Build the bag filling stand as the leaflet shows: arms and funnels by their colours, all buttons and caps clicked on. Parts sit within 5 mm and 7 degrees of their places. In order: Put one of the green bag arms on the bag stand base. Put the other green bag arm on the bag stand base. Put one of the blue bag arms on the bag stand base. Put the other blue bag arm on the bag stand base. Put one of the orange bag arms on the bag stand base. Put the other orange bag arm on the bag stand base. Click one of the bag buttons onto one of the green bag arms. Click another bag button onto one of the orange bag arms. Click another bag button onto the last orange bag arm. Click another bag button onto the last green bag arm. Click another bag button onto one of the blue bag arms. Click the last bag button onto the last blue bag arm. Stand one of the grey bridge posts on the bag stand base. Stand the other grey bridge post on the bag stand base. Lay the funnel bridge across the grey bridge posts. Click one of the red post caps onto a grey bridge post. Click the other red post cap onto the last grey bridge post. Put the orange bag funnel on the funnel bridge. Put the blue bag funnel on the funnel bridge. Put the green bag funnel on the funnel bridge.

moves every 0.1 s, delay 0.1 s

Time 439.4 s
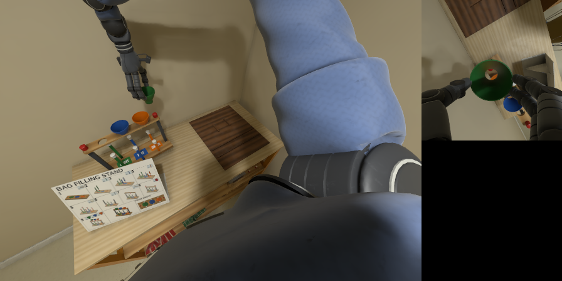C553 R415597408500600501505501400081t500446676i515551678m485548678e519480389 E469553

R447504460499481501500e449503485
R447505460500481501500e451510486
R447506460500482501500
R448509460500482500500
R449513460500482500500
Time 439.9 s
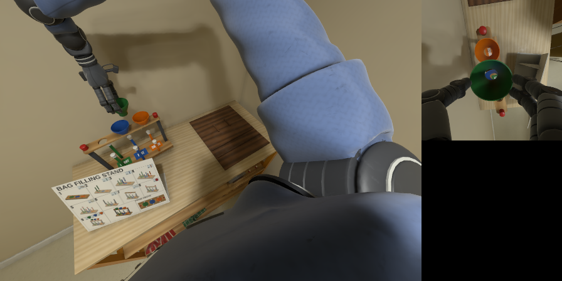C553 R387600388500600501539501408081t500446676i515551678m485548678e492482380 E469553

R450517461501483501500
R453522463500486501500e452517476
R459526468500490501500
R474528479
R489528490
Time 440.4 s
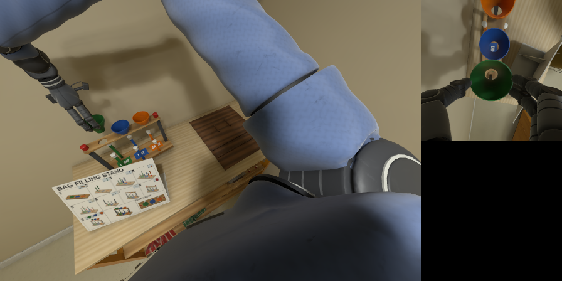C553 R361611369500600500563500422081t500446676i515551678m485548678e467489368 E469553

R499521498500500501500
R501513500
R501506500
R501502499
R500500498
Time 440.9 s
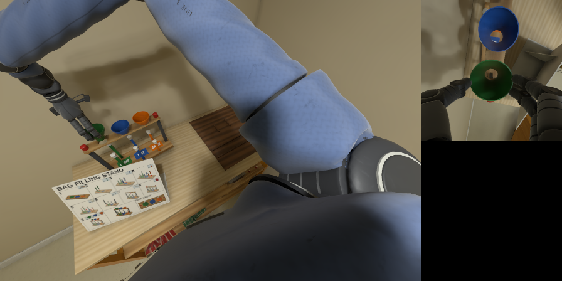C553 R358621367500600500564500423081t500446676i515551678m485548678e462496368 E469553

hold
hold
hold
hold
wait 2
R501499499
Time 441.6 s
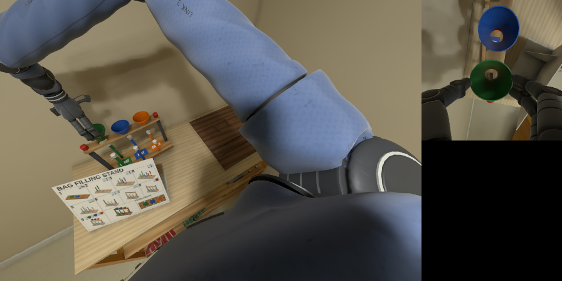C553 R358621367499600500564501423081t500446676i515551678m485548678e463496368 E469553

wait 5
R500499498
hold
hold
R499500497501500499500
R499501496501500498500
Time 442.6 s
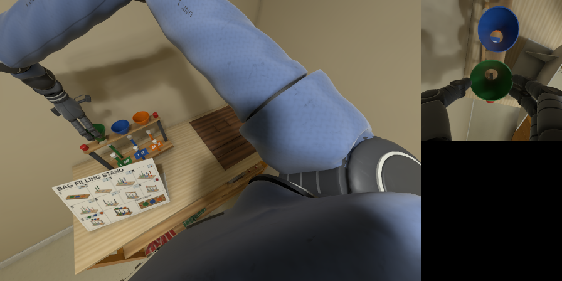C553 R358622367500600501564501423081t500446676i515551678m485548678e462496368 E469553

R498502494502500497500
R498502494502500497500
R498502493502500497500
R498502495501500498500
R499503497
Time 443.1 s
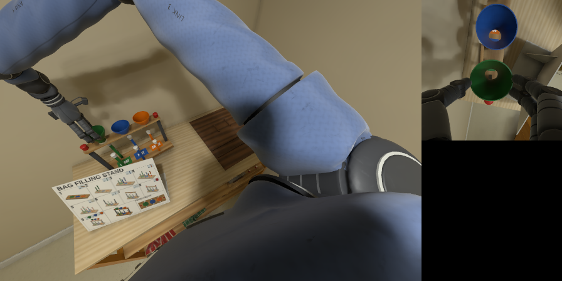C553 R358623365505600503564500423081t500446676i515551678m485548678e458496364 E469553

R500503499500500499500
R501504499
R501504498
R501504498
R500504498
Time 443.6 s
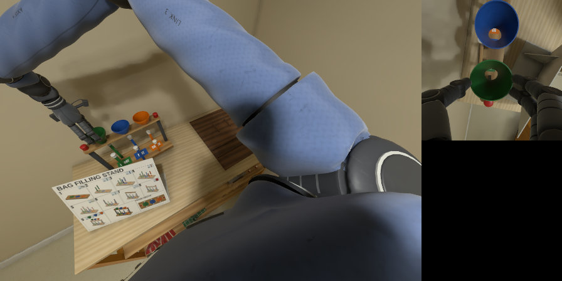C553 R358626365506600503564499423081t500446676i515551678m485548678e456498363 E469553

R500504498
R500504498
R500504499
R500504499
R501504499
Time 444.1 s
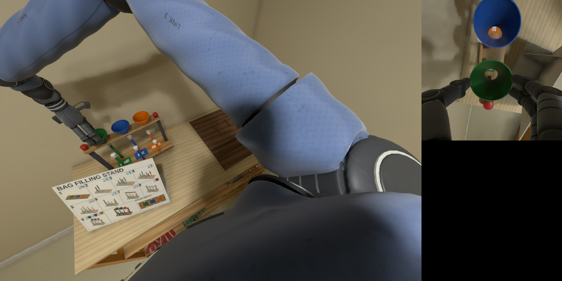C553 R358629365506600503564499423081t500446676i515551678m485548678e455500363 E469553

R501504498
R500502498
hold
R500500499
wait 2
Rt500504500i500497500m500499499
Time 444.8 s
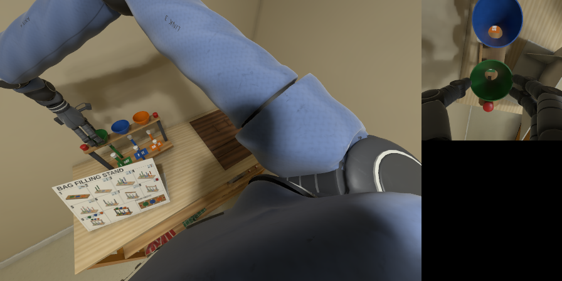C553 R357630365506600503564499423082t500446676i515552678m485548678e455501364 E469553

R500499498t500501500i500500501m500499500
Rt500498500i500501500m500501500
Rt500497500i500502500m500503500
Rt500496500i500503500m500503500
Rm500503500
R501496499i500504500m500507500
R502486499t500496500i500506500m500510500
R508475497m500508500
R528474493e523477510
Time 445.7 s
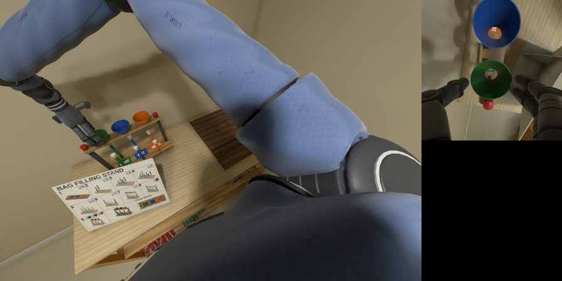C553 R358627364505600503564499423096t500440676i515558678m485558678e456500364 E469553

R549479490
R562484488
R567488487
R567491487e550486526
R567493486e549487523
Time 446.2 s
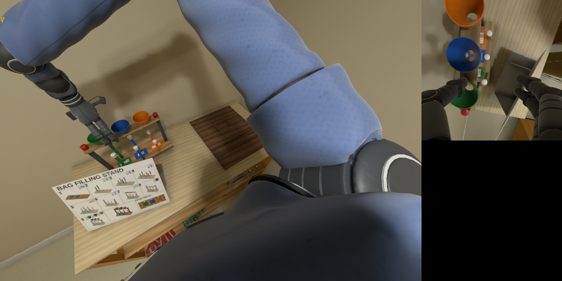C553 R386618359504600504564500423099t500438676i515560678m485560678e477487375 E469553

R565494485e548489520
R565494485e548492518
R564494486e548493516
R561494487e546493514
R551495489
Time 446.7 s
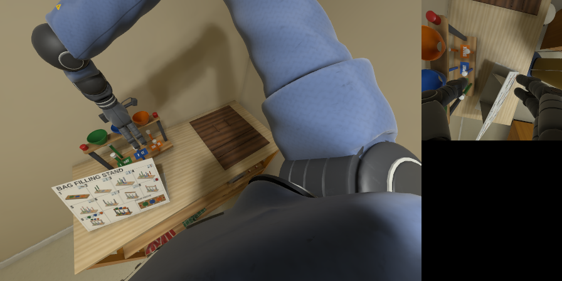C553 R420615352504600504564500423099t500438676i515560678m485560678e503480385 E469553

R538495491
R523497493
R513498495
R506498497
R502497498
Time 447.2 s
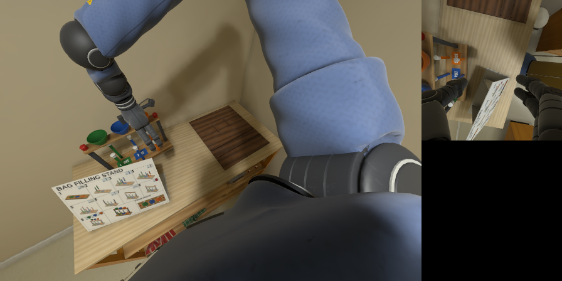C553 R435613349505600503564499423099t500438676i515560678m485560678e517478388 E469553

R501497498
hold
hold
hold
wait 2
R499499498
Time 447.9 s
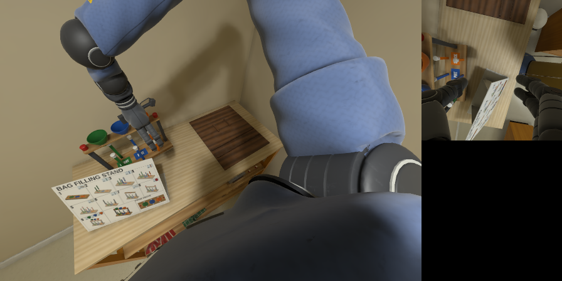C553 R435613349505600503564499423099t500438676i515560678m485560678e518478388 E469553

R498499498
hold
hold
R500499498
hold
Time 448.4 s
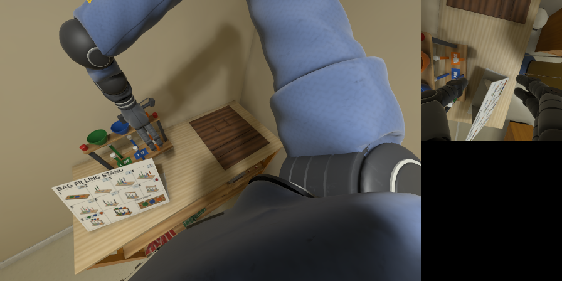C553 R435613349505600503564499423099t500438676i515560678m485560678e518478388 E469553

hold
hold
hold
hold
hold
